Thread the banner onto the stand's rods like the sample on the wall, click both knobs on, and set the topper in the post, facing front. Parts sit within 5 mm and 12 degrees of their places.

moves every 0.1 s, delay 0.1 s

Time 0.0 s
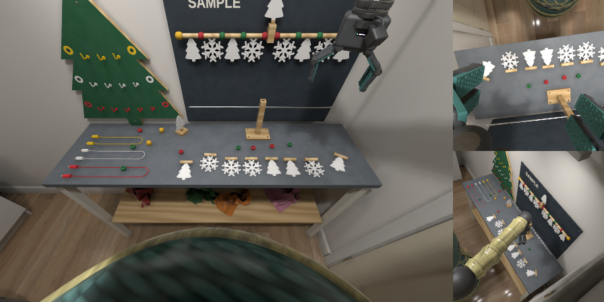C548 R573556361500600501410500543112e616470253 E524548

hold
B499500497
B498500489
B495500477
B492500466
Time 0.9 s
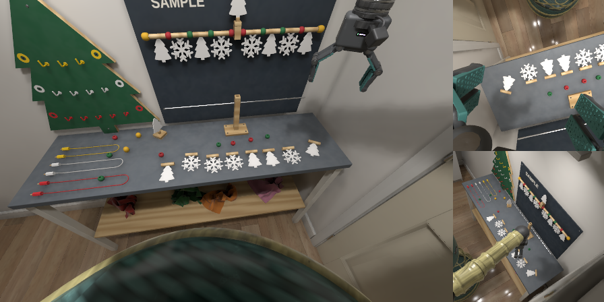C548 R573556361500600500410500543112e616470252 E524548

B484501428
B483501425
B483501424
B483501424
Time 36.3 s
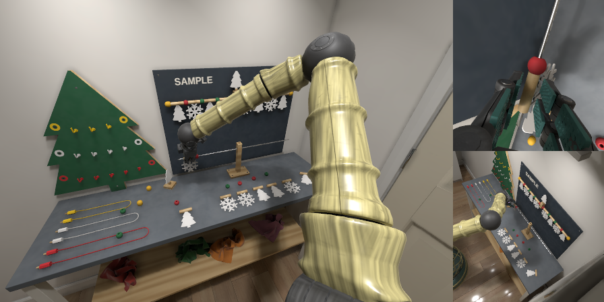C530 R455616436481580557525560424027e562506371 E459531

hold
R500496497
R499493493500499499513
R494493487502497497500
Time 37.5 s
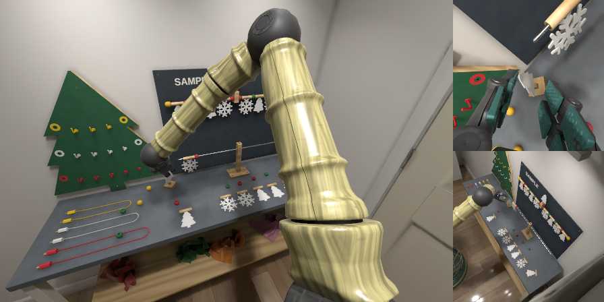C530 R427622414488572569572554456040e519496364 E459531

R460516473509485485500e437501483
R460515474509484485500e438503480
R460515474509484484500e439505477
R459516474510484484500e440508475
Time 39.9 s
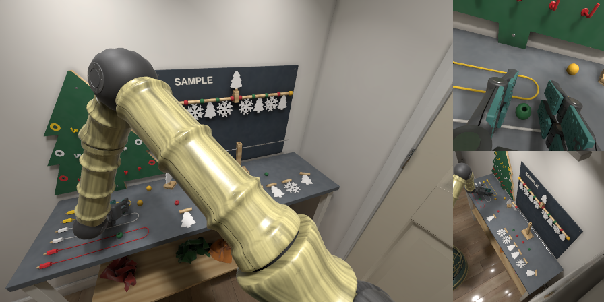C530 R382649389481553583598500522040e452514340 E459531

hold
R500500500
R501501501
R501502501
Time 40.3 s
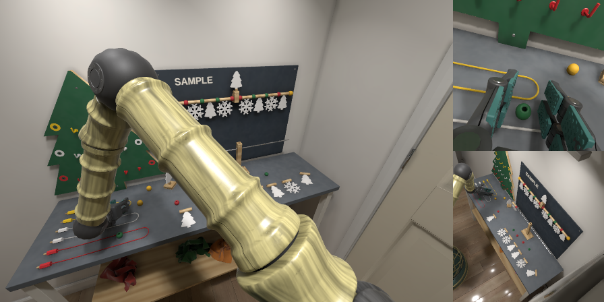C530 R382649390481553583598500522040e452514340 E459531

R501503501
R501503501
R500504501
R500504500
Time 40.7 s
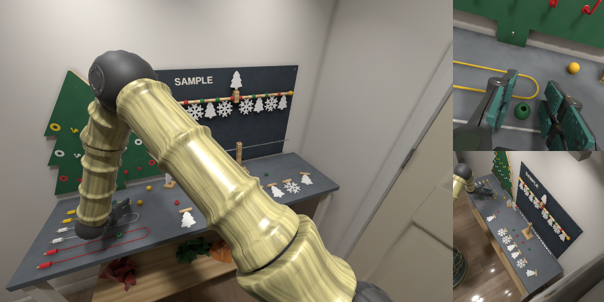C530 R383651390481553583598500522040e452515340 E459531

R500505500
R500505500
R500504500
R500504499
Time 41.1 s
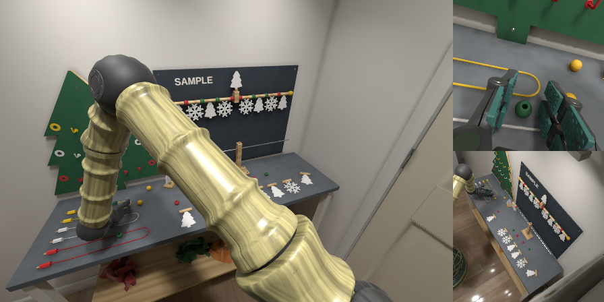C530 R383653390481553583598500522040e451517341 E459531

R500504499
R500504500
R500504500
R500500500
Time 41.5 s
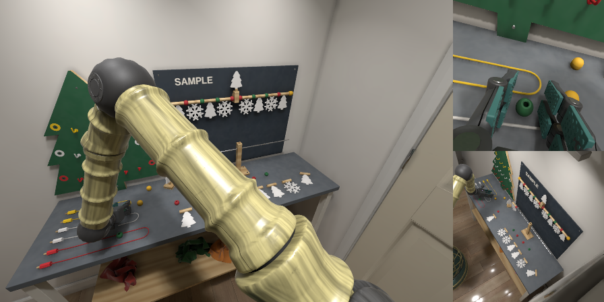C530 R383654390481553583598500522040e450518341 E459531

hold
hold
hold
hold
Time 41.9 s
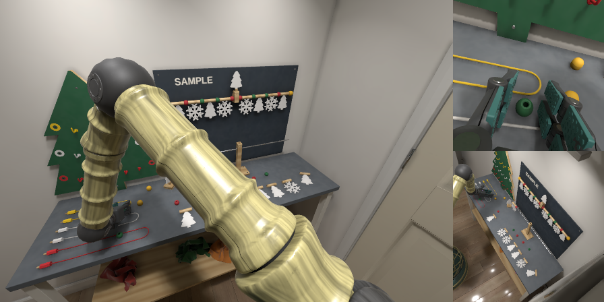C530 R383654390481553583598500522040e450518341 E459531

hold
R500500499500500500480
hold
hold
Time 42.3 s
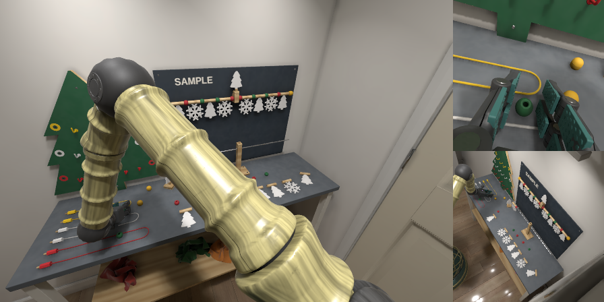C530 R383654390481553583598500522023e450518340 E459531

hold
hold
R500497500500500500497
R500492500
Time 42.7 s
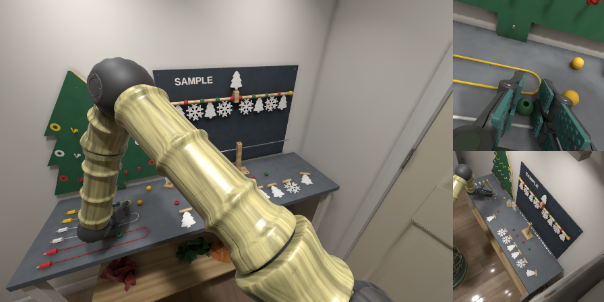C530 R383654390481553583598500522022e450517340 E459531

R501485497
R502478494
R503476491e510480493
R504477489e510481493
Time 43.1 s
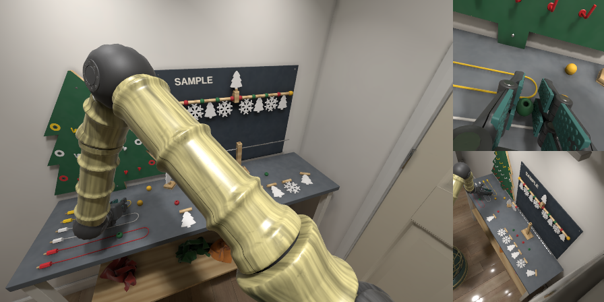C530 R384645388481553583597500522022e453510338 E459531

R503486492
R501494497
R500500499
hold
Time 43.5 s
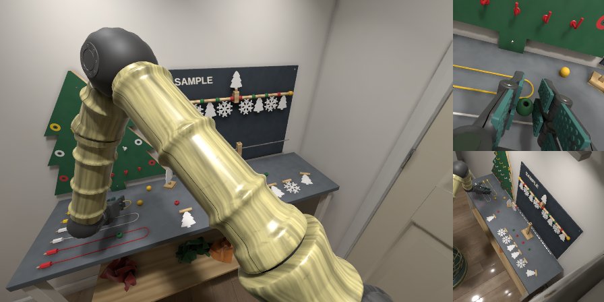C530 R384642385481553583598500522022e455507336 E459531

hold
R503498502498501502500
R507496506496502504500
R515491512492505508500
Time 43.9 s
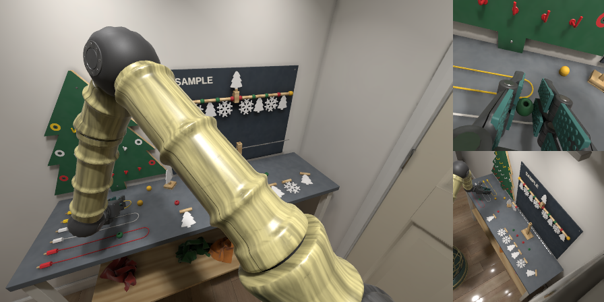C530 R386641387481555581598504521022e457506338 E459531

R521487516488507513500e545487532
R524486518486508515500e554487537
R525487519485509514500e556490535
R523486518485509514500e558492533
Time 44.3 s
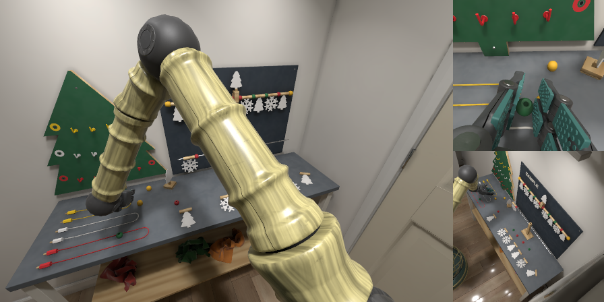C530 R396635394478565572596527505022e479501352 E459531

R523486517486508515500e559495531
R524485518486508515500e560498528
R524486518486508514500e560501525
R523486518486508514500e561504523
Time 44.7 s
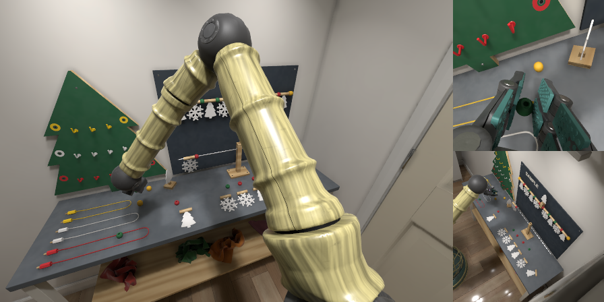C530 R406629401470574561587547486022e506499364 E459531

R523485519486509514500e562507521
R524486519485509515500e562509519
R525485519485509516500e563511516
R525484519485509516500e563513512
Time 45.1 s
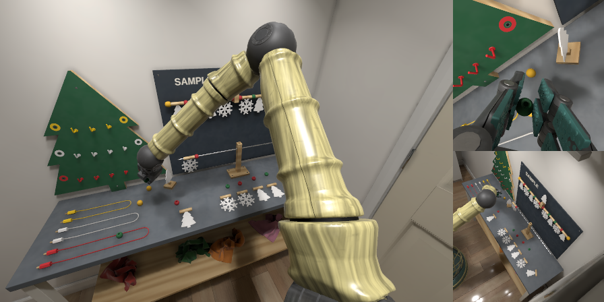C530 R417623410459577549570560463022e534503371 E459531

R526484520485509516500e562516509
R527483521484510516500e563518507
R528483522483510517500
R527485523484510517500
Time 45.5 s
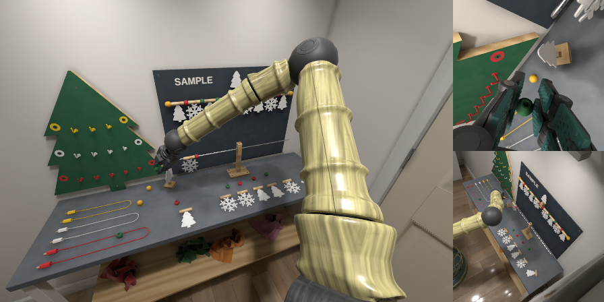C530 R429615419446575537547564438022e562511374 E459531

R525489523485509516500
R519497522488507512500
R513506521492505508500
R507513518496503504500e510520507
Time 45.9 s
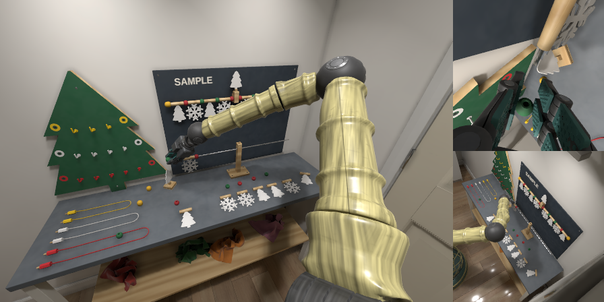C530 R438614428435570530527558423022e577521375 E459531

R503516514
R500512509
R499507505
R500503503500500500500
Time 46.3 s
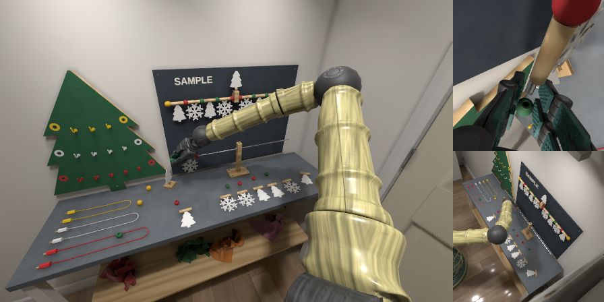C530 R439619433435570530526558422022e577525377 E459531

hold
hold
hold
hold
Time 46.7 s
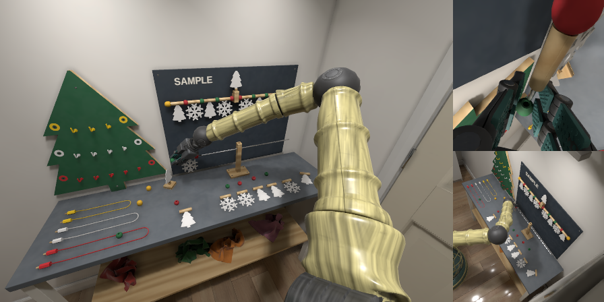C530 R440619434435570530525557422022e577525378 E459531

hold
hold
R499499499
R499499498
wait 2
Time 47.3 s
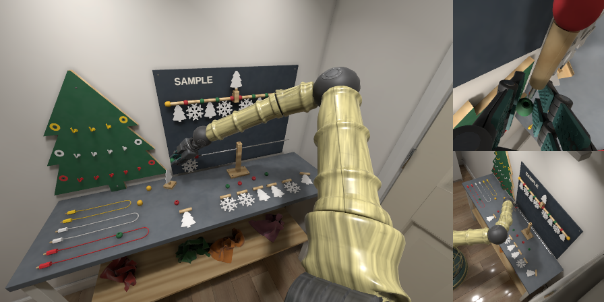C530 R439619433435570530525557422022e577525377 E459531

hold
R500500500
R502500501
R504499502
R505499502
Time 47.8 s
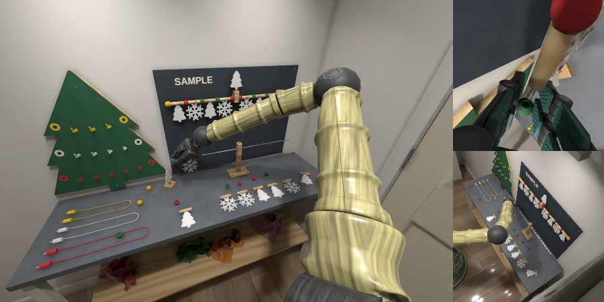C530 R440619434435570530525557422022e578526377 E459531

R505499501
R505500501
R505500501
R505499501
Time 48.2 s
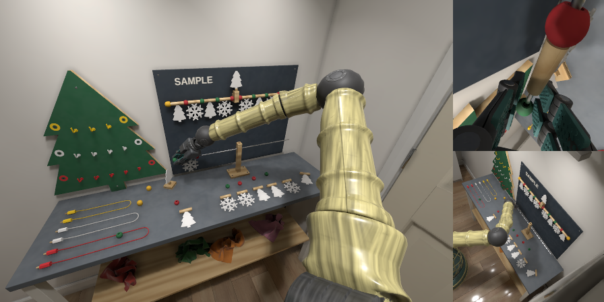C530 R443620435435570530525557422022e581527377 E459531

R505499501
R505499501
R505499501
R505500502
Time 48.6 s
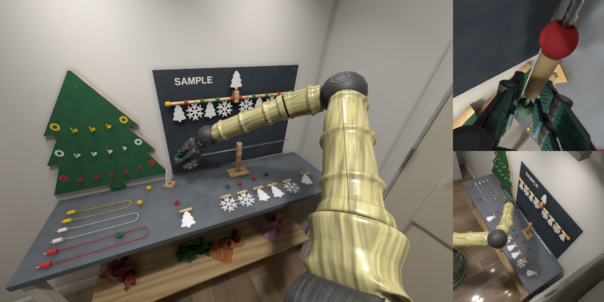C530 R445619435435570530525557422022e583528376 E459531

R504500501
hold
hold
R506500502
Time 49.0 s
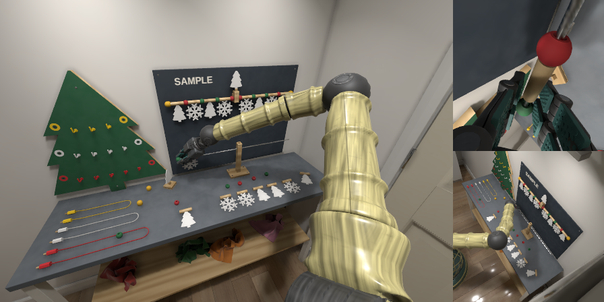C530 R446619436435570530525557422022e584529376 E459531

R513500504
R516499505
R514499505500500500518
R507499503
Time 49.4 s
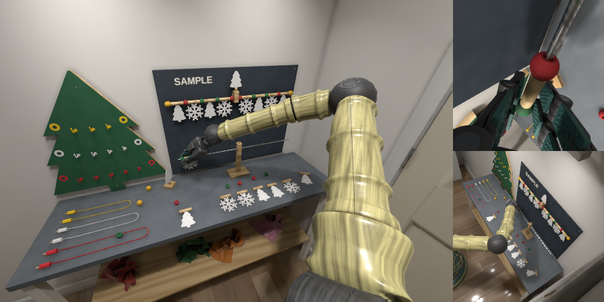C530 R452619438435569530525557422024e591533375 E459531

R502500500
R500500499e502504501
hold
hold
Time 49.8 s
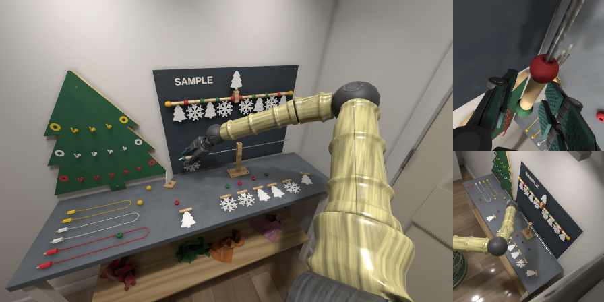C530 R453620438435570530525557422041e592534375 E459531

hold
hold
hold
hold
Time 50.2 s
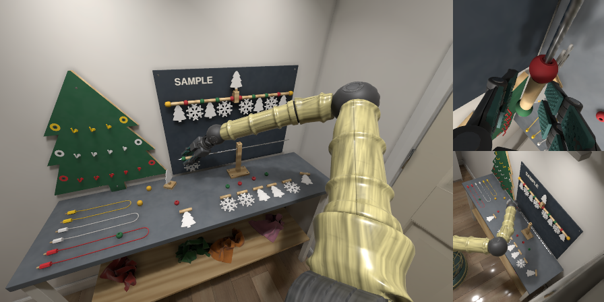C530 R453620438435570530525557422041e592534375 E459531

hold
R500496497
R501492494
R504488487499500499500
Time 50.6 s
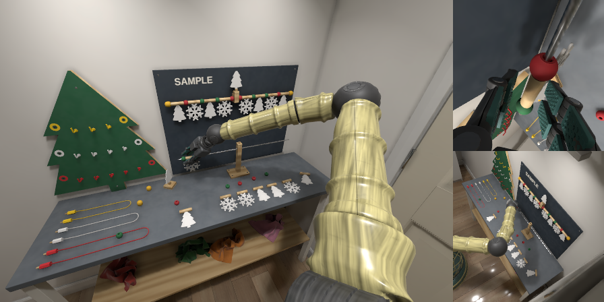C530 R453618437435569530525557422041e593534374 E459531

R505487480497500496487
R506491471494501492500
R506499463491502487500
R505514455487502482500e478476498
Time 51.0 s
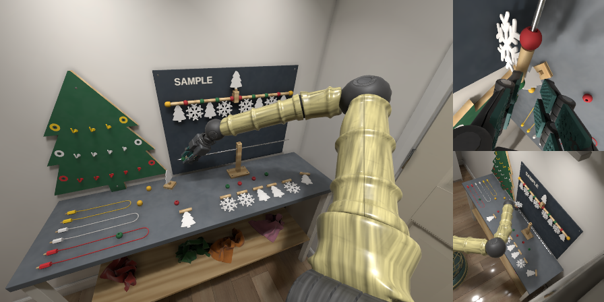C530 R456615425443579525530547417028e593527371 E459531

R502523454485502479500e465475503
R499533454483503476500e450477509
R496537455482503475500
R495538456482503476500
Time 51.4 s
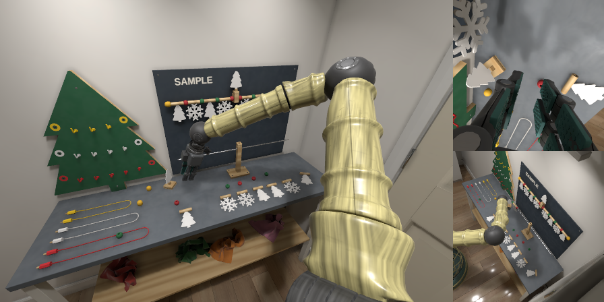C530 R456628405473596504536514408028e574517374 E459531

R495537459483503478500
R496536467486502481500
R497534477489502485500e454513513
R498529487492501490500e468516512
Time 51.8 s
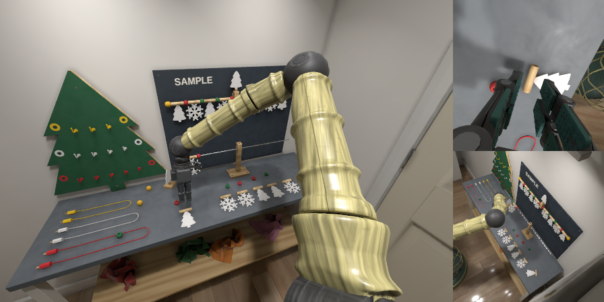C530 R454643391501599484532484407028e550518380 E459531

R499524496495501494500e478514509
R499517500e487510506
R499510501499500499500e494505503
R500504500e497503502
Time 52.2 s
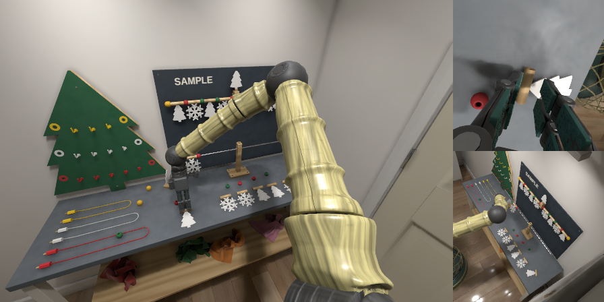C530 R454652390507597479530478407028e543522383 E459531

Re500502501
hold
hold
hold
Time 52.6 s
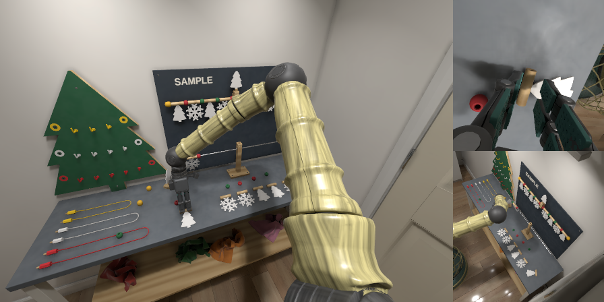C530 R454652390507597478531477407028e543523383 E459531

R499500500
R498502500
R498503499500499500500
R499503499
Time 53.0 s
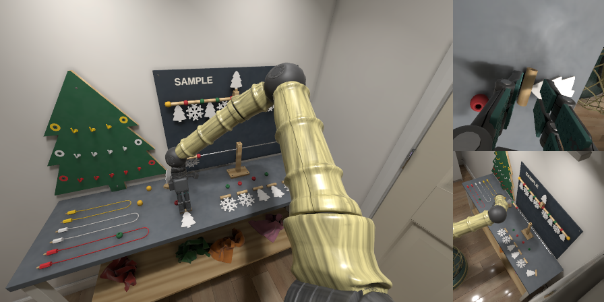C530 R453653390507597479531477408028e542523383 E459531

R500503500
R500504500
R499504500
R499504500
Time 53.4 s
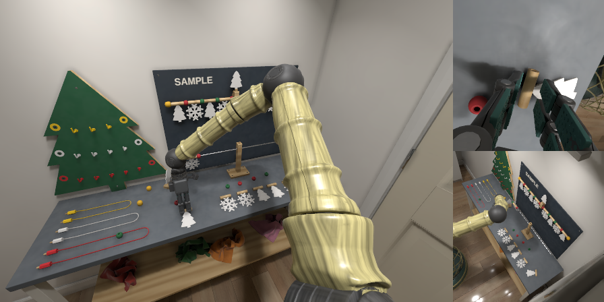C530 R453655390507597478531477408028e541524384 E459531

R500504499
R500505499
R500505500
R500504500
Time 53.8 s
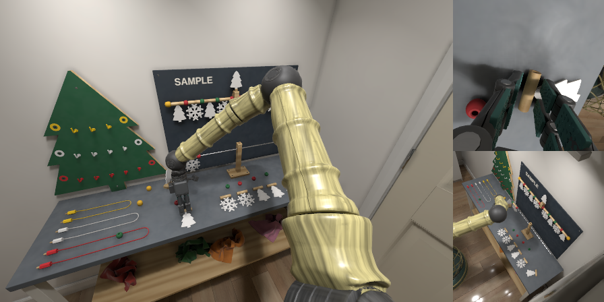C530 R453656390507597479531478408027e540525384 E459531

R500500499
hold
R500500500
hold
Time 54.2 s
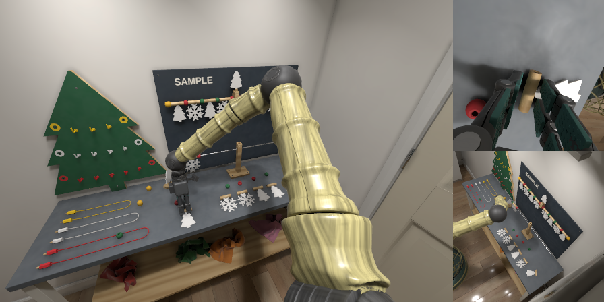C530 R453656390507597479531478408028e540525384 E459531

hold
hold
R500500500500500500482
hold
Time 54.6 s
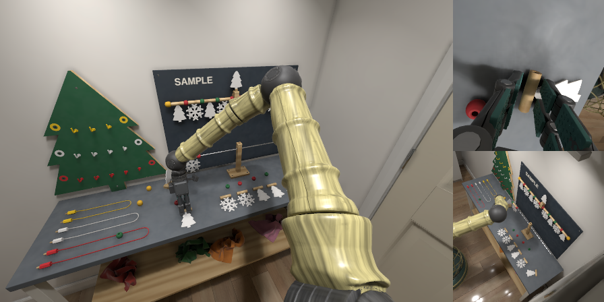C530 R453656390507597479531478408027e540525384 E459531

hold
hold
R500500500
R500497500
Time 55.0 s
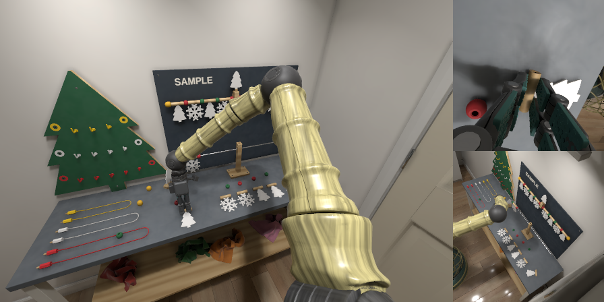C530 R453656390507597478531477408015e541525384 E459531

R500491500
R499482499
R499477499
R500476499
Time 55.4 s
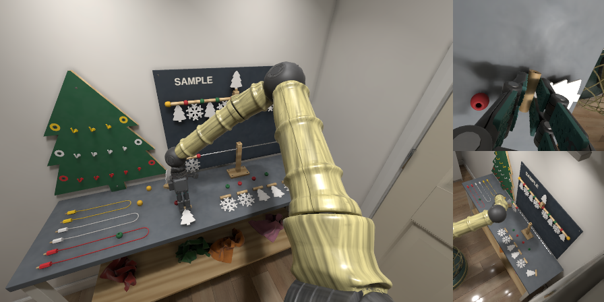C530 R453650390507598479531478408015e543521382 E459531

R500479500
R500488500
hold
hold
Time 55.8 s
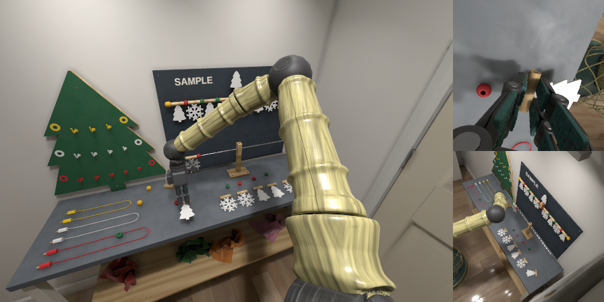C530 R453644391507597479531478408015e545518381 E459531

hold
hold
R496495504504500501500e500496498
R492490509509500503500e499489494
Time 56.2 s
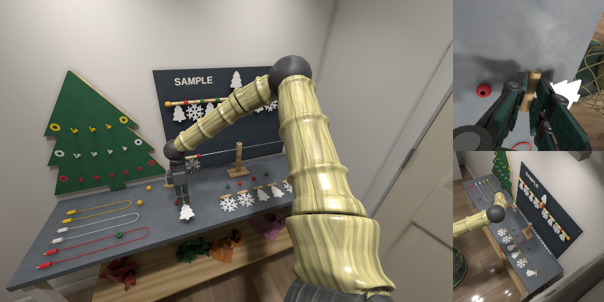C530 R452643391506598481531480407015e544518380 E459531

R487482517516500505500e496476486
R482474525522501507500e492465478
R478468531528501509500e484457471
R475465535531500510500
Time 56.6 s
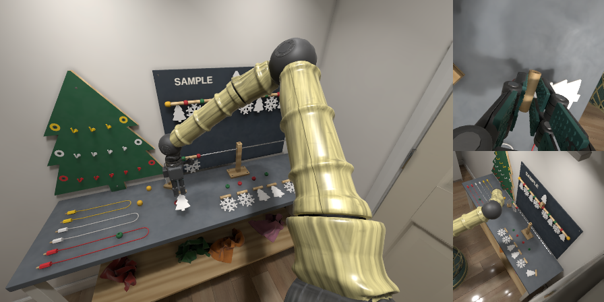C530 R445633402497599512531512406015e541504372 E459531

R474464536531500511500
R476466535529500510500e463460461
R480472533523500508500e470476473
R484481530516500506500e479490487
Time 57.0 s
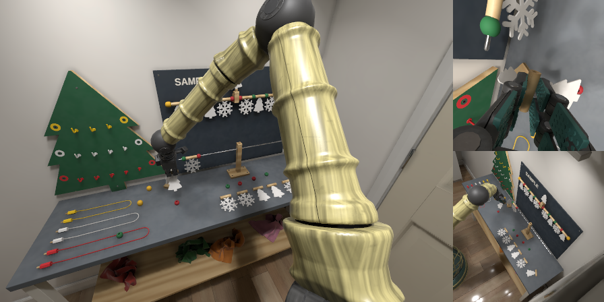C530 R436619418484585550527553419015e527488358 E459531

R489490527509501503500e487499498
R493496522504500501500
R496499515502500501500
R498500509
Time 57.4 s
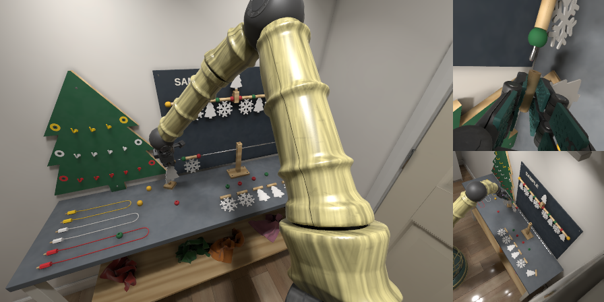C530 R432616427482580557525560424015e523489358 E459531

R500500504
R500499501
hold
hold
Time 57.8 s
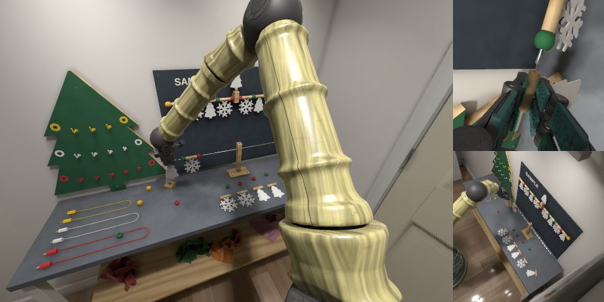C530 R432616428482580558524561424015e523489358 E459531

hold
R501500500
R503499501
R505499502
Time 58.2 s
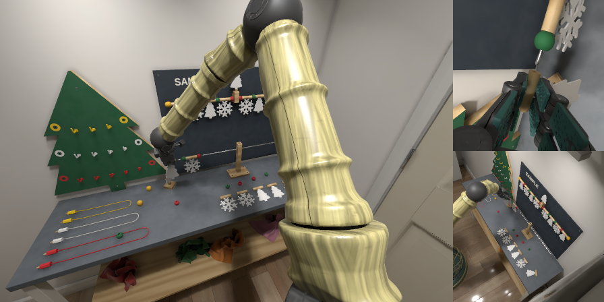C530 R433616429482580558524561424015e523489358 E459531

R505500502
R505500501
R505499501
R505499501
